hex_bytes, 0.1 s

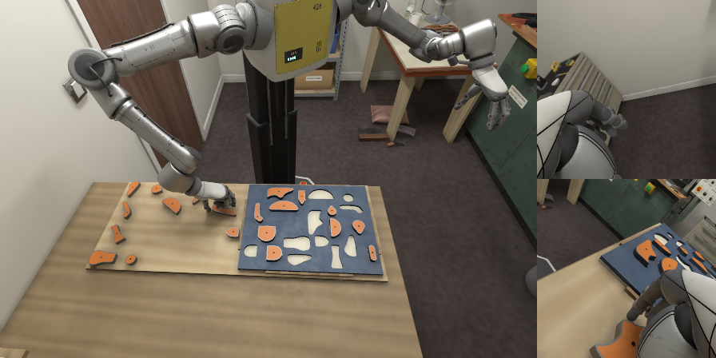R -220 825 594, 0 100 0, 99 0 15, 50, tips 11 5 134, 16 96 135, 7 47 80, -11 44 71. L 621 574 731, 0 100 0, -51 0 86, 104, tips 9 10 133, 25 -112 135, 6 -113 135, -11 -113 131. Base. Camera 1737, -4 75 65, 100 6 0

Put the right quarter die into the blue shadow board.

8038058008008008008F880F8328008007DA800800800800800800800800800800800800800000800800800800800800800800800800800800800800800
